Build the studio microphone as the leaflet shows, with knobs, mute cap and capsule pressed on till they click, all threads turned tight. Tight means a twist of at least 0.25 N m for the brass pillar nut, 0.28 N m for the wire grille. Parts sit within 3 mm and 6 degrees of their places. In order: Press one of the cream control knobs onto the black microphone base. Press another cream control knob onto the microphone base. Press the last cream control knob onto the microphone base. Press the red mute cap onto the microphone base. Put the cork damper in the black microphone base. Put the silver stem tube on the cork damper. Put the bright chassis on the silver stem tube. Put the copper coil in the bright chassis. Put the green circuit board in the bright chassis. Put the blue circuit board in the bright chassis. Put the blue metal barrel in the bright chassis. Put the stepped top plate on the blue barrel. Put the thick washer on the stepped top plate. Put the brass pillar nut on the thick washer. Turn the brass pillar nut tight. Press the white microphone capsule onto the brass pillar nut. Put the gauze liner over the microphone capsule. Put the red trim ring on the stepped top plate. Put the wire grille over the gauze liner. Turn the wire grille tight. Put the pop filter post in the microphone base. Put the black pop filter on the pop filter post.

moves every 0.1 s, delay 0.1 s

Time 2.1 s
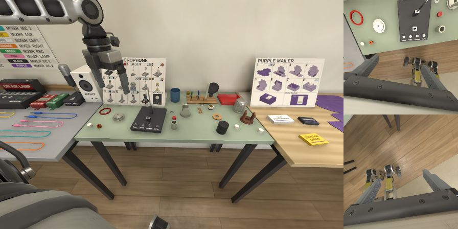C538 R592555260500600500591500459110e610492190 L444548350500600500591500459110e396495297 E524539

hold
R500497500 L500497500
R500490500e500491500 L500490500e500491500
R500482500e500482500 L500482500e500482500
R500477500e500478500 L500477500e500478500
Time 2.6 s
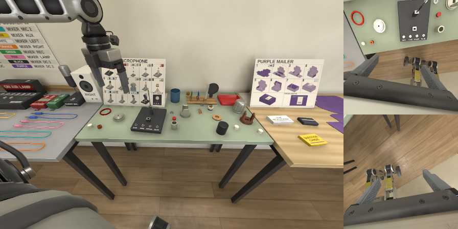C538 R592555260500600500591500459110e610492190 L444547350500600500591500459110e396495296 E524539

R500477500e500478500 L500477500e500478500
R500481500e500479500 L500481500e500479500
R500488500e501484501 L500488500e500485500
hold
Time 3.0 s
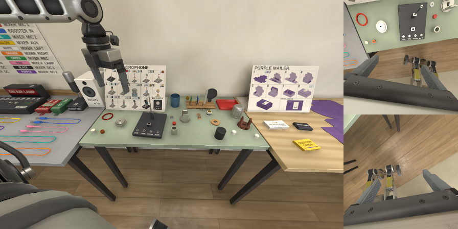C538 R592555260500600500591500459110e610493190 L444548350500600500591500459110e396496296 E524539

hold
hold
hold
hold
B500500502
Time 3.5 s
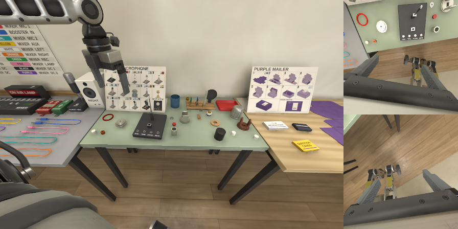C538 R592555260500600500591500459110e610492190 L444548350500600500591500459110e396495297 E524539

R500500500 B502500509
B505500519
B508500529
R500500501 L499501500 B510500539
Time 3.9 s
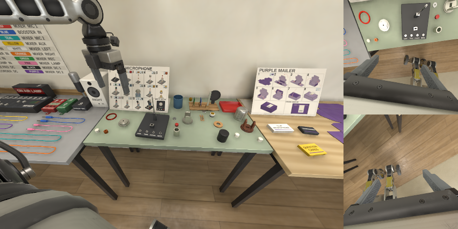C538 R592555260500600500591500459110e610492190 L444548350500600500591500459110e396495297 E524539

B512501548
R499500501 B514501557
B516501564
B517501569
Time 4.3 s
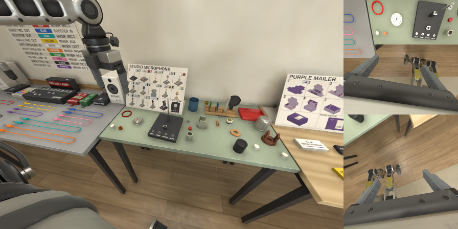C538 R591555260500600500591500459110e608492187 L444548350500600500591500459110e397495298 E524539

B518501573
L499500500 B519501577
B519502579
B519502579
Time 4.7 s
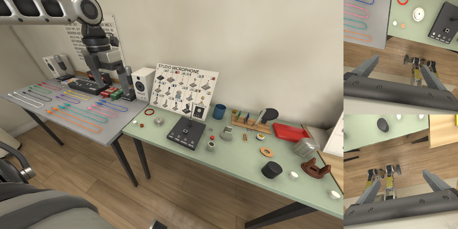C538 R591555260500600500591500459110e610492191 L444548350500600500591500459110e396495296 E524539

B519501577
B519501575
B518501571
B516501566
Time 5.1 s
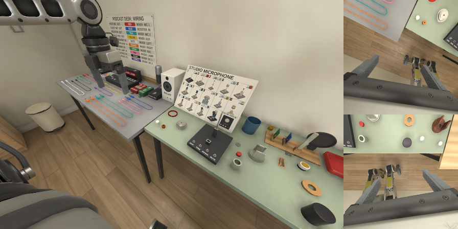C538 R591555260500600500591500459110e608492187 L444548350500600500591500459110e397495298 E524539

B514501559
B513501551
B511500542
L501500500 B508500533
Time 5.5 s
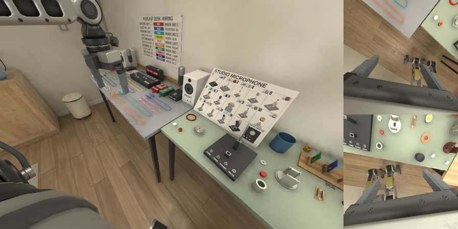C538 R591555260500600500591500459110e609492188 L444548350500600500591500459110e397495297 E524539

B505500524
R500500499 B503500513
R501500499 L501500500 B503500501
R501500499 B506500487
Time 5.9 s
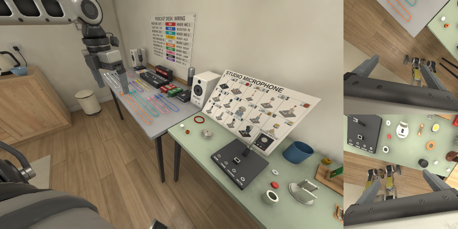C538 R592555260500600500591500459110e610492190 L444548350500600500591500459110e396495296 E524539

B513500472
L501500501 B520499458
R501501500 L502500502 B526499446
L502500501 B531498437
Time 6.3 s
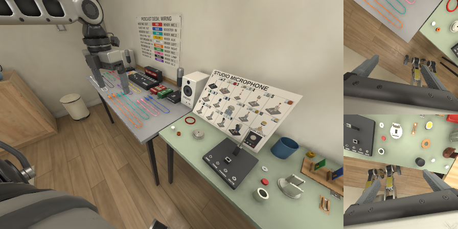C538 R592555260500600500591500459110e610492190 L445548350500600500591500459110e396495297 E524539

B533498431
B534498429
B533498431
B531498435
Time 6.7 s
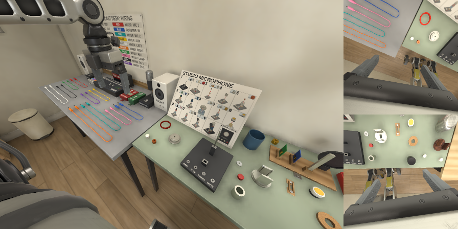C538 R592555259500600500591500459110e610492191 L445548350500600500591500459110e394495292 E524539

B527498443
B522499454
B515500468
R499499500 B508500483
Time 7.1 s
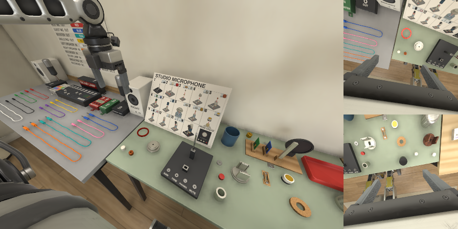C538 R592556259500600500591500459110e610492190 L445548350500600500591500459110e395495295 E524539

R499499500 L498500499
hold
hold
hold
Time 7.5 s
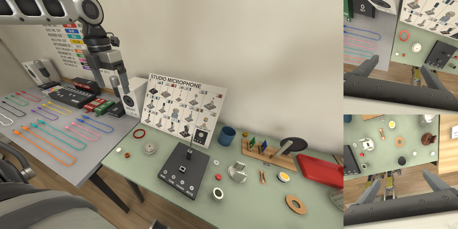C538 R592555260500600500591500459110e610492190 L444548350500600500591500459110e396495297 E524539

L500500500
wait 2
E498501
E481510
E452525
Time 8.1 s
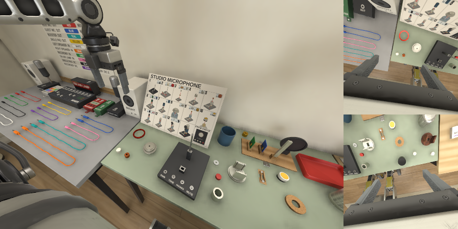C538 R591555260500600500591500460110e610492191 L444548350500600500592500460110e396495296 E524540

E421541
E403550
E405549
E428537
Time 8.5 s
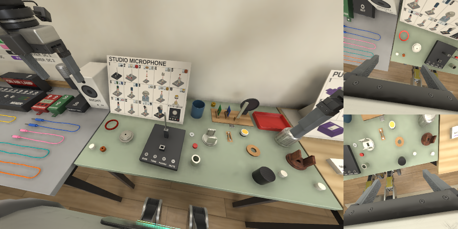C548 R578552291500600500600500491110e617489231 L409545329500600500600500491110e381492262 E505549

hold
hold
hold
hold
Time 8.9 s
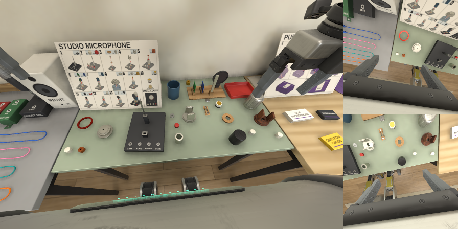C554 R565551306500600500600500510110e616488255 L392544311500600500599500510110e377490241 E494555

hold
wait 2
R505512505500496500500 L500511497500504500500
R511525511500491500500 L500524493500508500500
R517538517500488500500 L500537489500512500500
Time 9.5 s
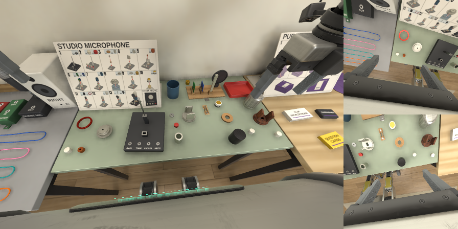C554 R567554308500600500599500515110e616489256 L392547310500600500600500506110e377491240 E494555

R519544520500486500500 L500545486500515500500
R517538517500487500500 L500550485500517500500
R512527512501490500500 L500552484500518500460
R507514507501495500500 L500552484500518500460
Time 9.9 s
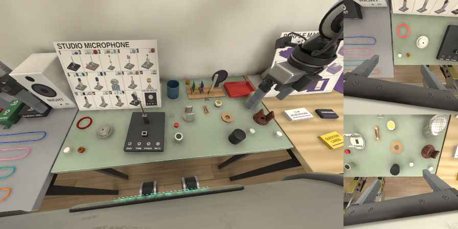C554 R574571315500600499594501533110e619497262 L392567304500600500599500483110e371503236 E494555

L500552484500518500460
R500500500500500499500 L500552484500518500473e493552485
L501551484501517500500e498565481
L501550484500517500500e503557482
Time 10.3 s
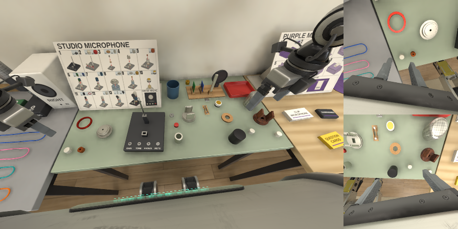C554 R575573316500600500593500536110e619499263 L392590297500600500590500457044e368522231 E494555

L500547485500516500500
L500537489500512501500
L500525492500508501500
L500512496500505500500
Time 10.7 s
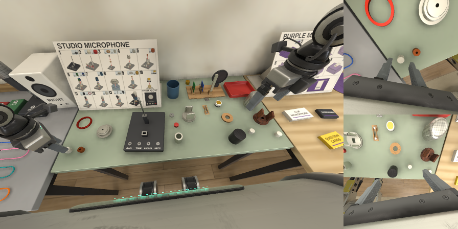C554 R575573316500600500593500536110e619498263 L393607292500600500580500440044e370540224 E494555

hold
hold
hold
L499507501500499500500
L499514501
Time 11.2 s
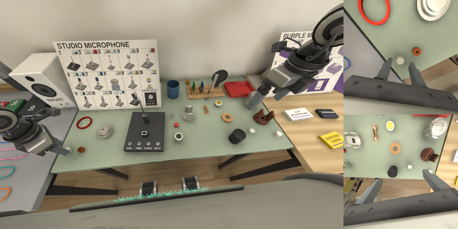C554 R575573316500600500593500536110e619498263 L392610291500600500577500437044e370541224 E494555

L499516500
L500514500
L501508500
hold
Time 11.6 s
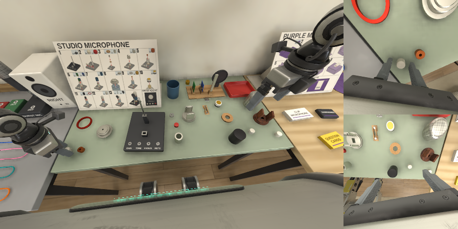C554 R575573316500600500593500536110e619498263 L392616291500600500578500437044e370544224 E494555

L500500500
L500500500500500500460
L500500500500500500460
L500500500500500500461
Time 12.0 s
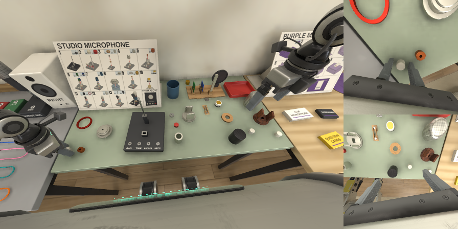C554 R575573316500600500593500536110e619498263 L392617291500600500578500437039e371545224 E494555

hold
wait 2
L503489500500499500500
L507476500500498500500
L515464501500495500500
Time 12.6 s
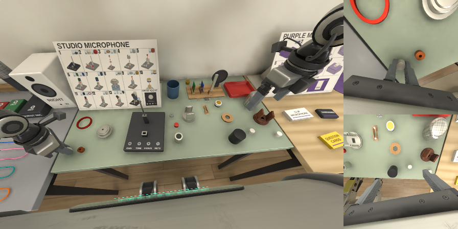C554 R575573316500600500593500536110e619498263 L393615291500600500578500438020e370543224 E494555

L522459502499493500500
L526468502499492500500e500503511
L527483502500492500500
L529490503500492499500
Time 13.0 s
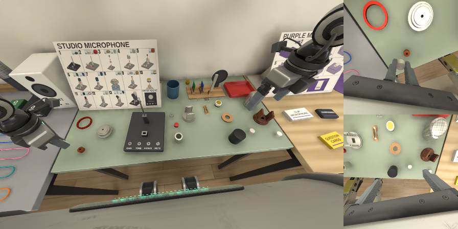C554 R575573316500600500593500536110e619498263 L400601292499600500583500444020e369539228 E494555

L533492503500490499500
L544495504500487500500e514539531
L553498505500484500500e517535542
L556499506500483500500e520527548
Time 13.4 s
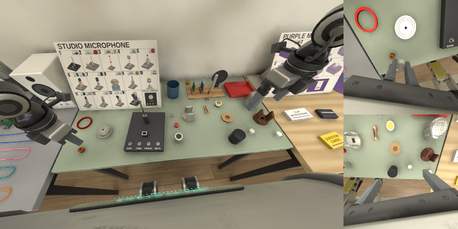C554 R575573316500600500593500536110e619498263 L417597293500600500591500459020e373554237 E494555

L557500506500483500500e523520550
L557501505500483499500e527515551
L553505505500484499500e527509546
L545514504500486499500e522503536
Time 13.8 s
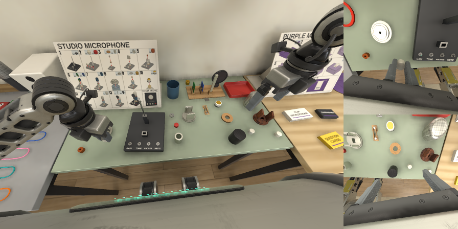C554 R575573316500600500593500536110e619498263 L441597295499600500599501484020e384564259 E494555

L532521503500489499500e514499523
L516524501500494499500e504496509
L504520500e497495501
hold
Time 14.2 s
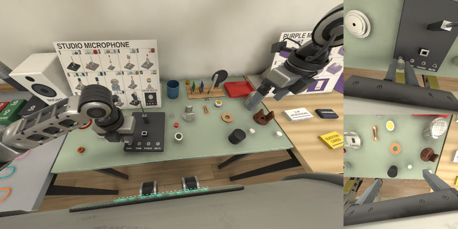C554 R575573316500600500593500536110e619498263 L456604297499600500600501499020e391565270 E494555

L499502500
hold
hold
L499502499
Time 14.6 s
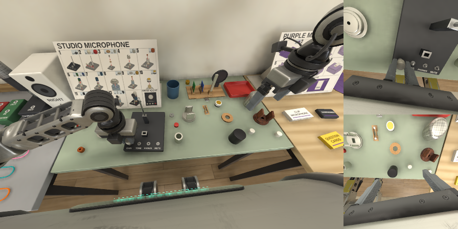C554 R575573316500600500593500536110e619498263 L456607296500600500600500499020e390564270 E494555

L499504499
L499506500
L500506500
L500504500
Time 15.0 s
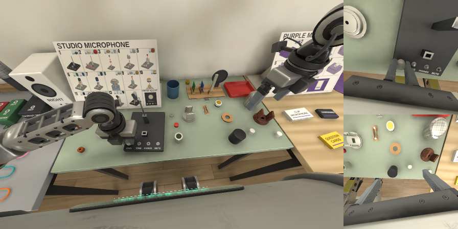C554 R575573316500600500593500536110e619498263 L455609296500600500600500499020e389564269 E494555

hold
hold
hold
L500504499
L500508499
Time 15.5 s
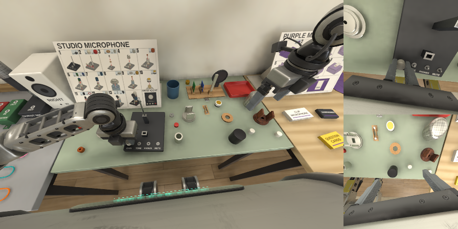C554 R575573316500600500593500536110e619498263 L455609296500600500600500499020e389564268 E494555

L500509500
L500511500
hold
hold
L500504500
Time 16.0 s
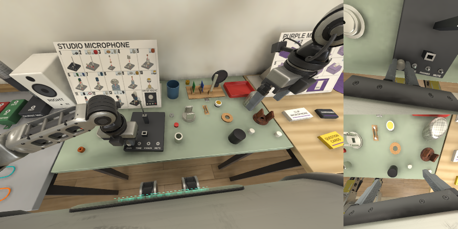C554 R575573316500600500593500536110e619498264 L455611297500600501600500499020e389565268 E494555

L500499500
L500497500
hold
hold
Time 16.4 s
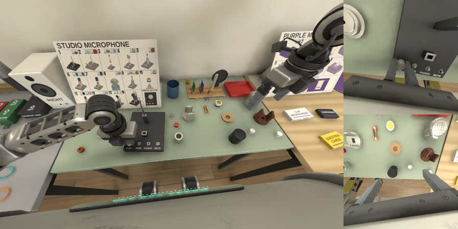C554 R575573316500600500593500536110e619498263 L455610296500600500600500499020e389565268 E494555

hold
L500497500500500500510
L500497500500500500508
hold
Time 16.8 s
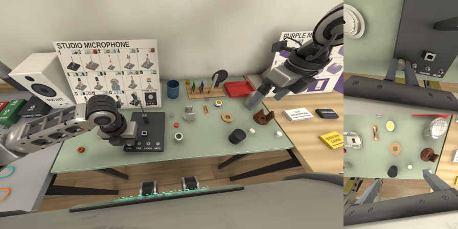C554 R575573316500600500593500536110e619498263 L455610296500600500600500499020e390565268 E494555

hold
R501498500 L500499499
R503488499500501500500 L500489499
R507476498500503500500 L497477500
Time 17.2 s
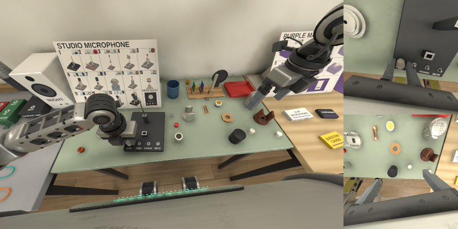C554 R575572316500600500593500536110e619498263 L455609296500600500600500499028e390564268 E494555

R513464495500505500500 L484469501500501500500
R518463493500507500500e506503478 L467466502500503500500
R519495493500508500500e508513483 L454467502500504500500
R516534494500508500460e509523491 L448469503499505500500
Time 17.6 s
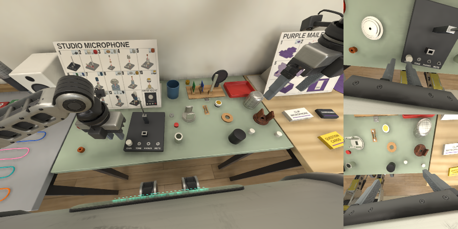C554 R581559314500600501596500527110e621500255 L445595297500600501600500496028e384557267 E494555

R511554496500506500460 L447470504499505500500
R507557498500505500460 L446470503500505500500
R505557498500505500474 L446471502500505501500
R505557498500505499500 L449472503500504501500
